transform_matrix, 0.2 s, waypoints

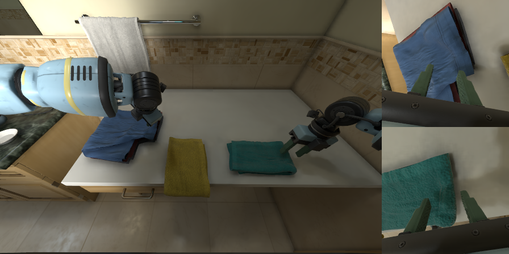R 489 -391 837, 2 14 -99, -10 -98 -14, 56. L 593 185 918, 42 35 -84, -52 -66 -54, 44. Base. Head 0 46. Camera 212 0 1260, 70 0 -72, 0 -100 0
right matrix: 0.995 -0.103 0.018 0.489 -0.104 -0.984 0.143 -0.391 0.003 -0.144 -0.990 0.837; gripper: 0.056
left matrix: 0.743 -0.519 0.423 0.593 -0.662 -0.663 0.349 0.185 0.099 -0.540 -0.836 0.918; gripper: 0.044
base: 0.000 0.000 0.000
head: 0.001 0.798

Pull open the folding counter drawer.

right matrix: 0.995 -0.094 0.020 0.488 -0.096 -0.987 0.128 -0.391 0.007 -0.129 -0.992 0.823
left matrix: 0.526 -0.644 0.556 0.580 -0.846 -0.461 0.266 0.181 0.085 -0.611 -0.787 0.914
